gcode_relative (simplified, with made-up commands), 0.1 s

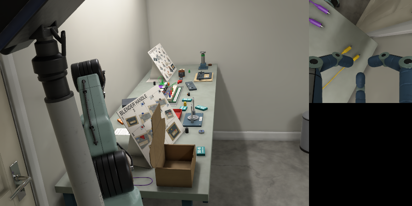R 286 -444 994, 16 48 -86, 98 5 21, 30, tips 0 -23 132, 20 12 133, -20 11 133. Base. Camera -327 702 1629, 22 -91 -34, -98 -20 -9

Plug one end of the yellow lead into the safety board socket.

G91 G1 X2.1 Y-3.3 Z-19.5 A1.5 B-1.4 C2.8 S30.0
